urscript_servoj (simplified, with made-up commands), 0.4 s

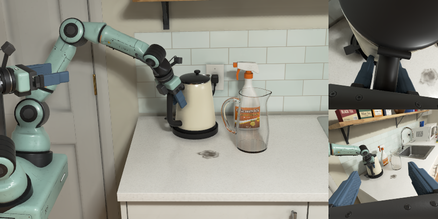R joints -18 -61 -11 132 34 43 119, 189 -179 1320, 75 65 -7, 66 -75 0, 94. L joints 4 19 9 92 128 -55 68, 500 297 1049, 34 30 -89, 67 -75 0, 36. Torso joints 340. Camera 580 -1472 1722, -7 93 -37, 100 6 -4
right: servoj([-0.3132, -1.0588, -0.1880, 2.3113, 0.5998, 0.7464, 2.0701])
right: rq_move(0)
left: servoj([0.0714, 0.3336, 0.1576, 1.6020, 2.2331, -0.9614, 1.1787])
left: rq_move(157)
set_torso([0.340])

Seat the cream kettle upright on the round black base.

left: servoj([0.0761, 0.3380, 0.1558, 1.6054, 2.2373, -0.9565, 1.1781])
left: rq_move(107)
